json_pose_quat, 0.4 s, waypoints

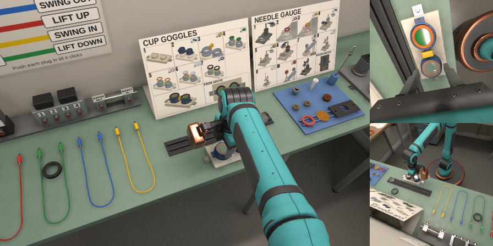R 557 -106 57, 0 0 -100, -100 -6 0, 60. Camera 152 186 821, 56 -21 -80, -30 -95 3
{"arm": {"position": [0.557, -0.106, 0.057], "rotation": [0.000, 0.727, -0.686, 0.002], "gripper": 0.060}}

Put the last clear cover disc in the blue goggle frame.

{"arm": {"position": [0.619, -0.237, 0.068], "rotation": [-0.001, 0.724, -0.689, 0.000]}}
